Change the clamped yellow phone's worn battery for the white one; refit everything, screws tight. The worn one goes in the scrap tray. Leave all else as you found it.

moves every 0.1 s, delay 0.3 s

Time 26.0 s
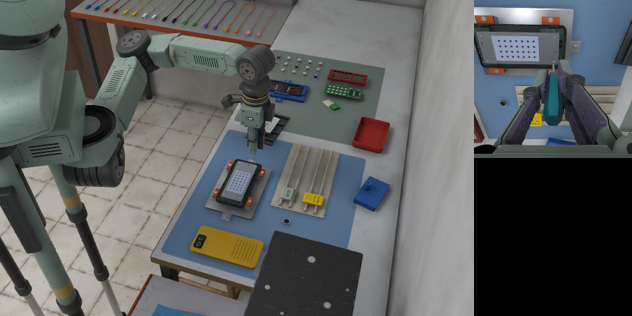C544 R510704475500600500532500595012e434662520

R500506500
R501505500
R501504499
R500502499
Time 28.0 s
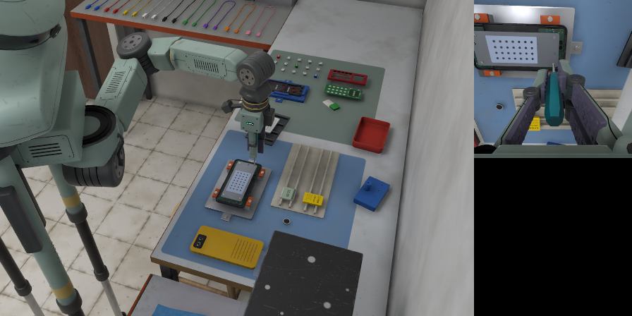C544 R510708476500600500528500596012e433663520

R500501499500444500500e495480496
R500501500499443500500
R500501500499444500500
R501501500499444500500
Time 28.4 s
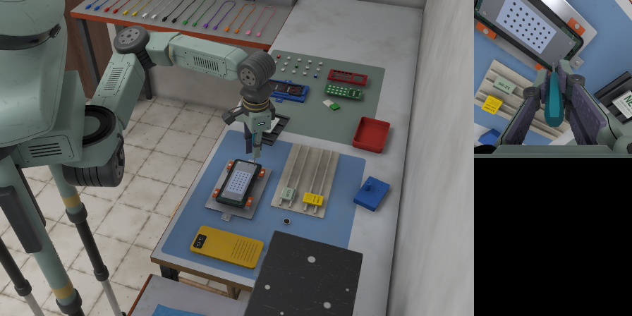C544 R511708475500600501449500586012e432655519

R501501500500444500500
R501501500500444500500e499495499
R501501500500442500500
R501501500499443500500e500505502
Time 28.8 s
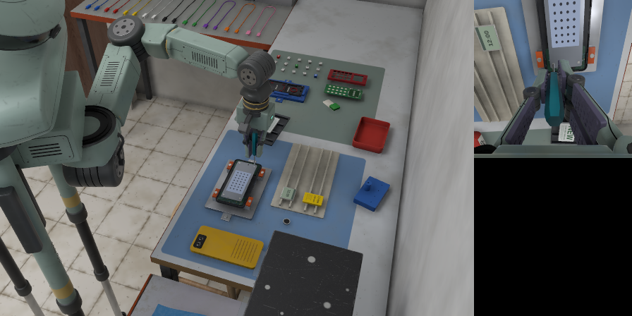C544 R511708475500600500405500531012e431650517

R500501501500444500500e499503501
R500501501500443500500e500503501
R500501501500444500500e500500500
R500501501500442500500e499498500
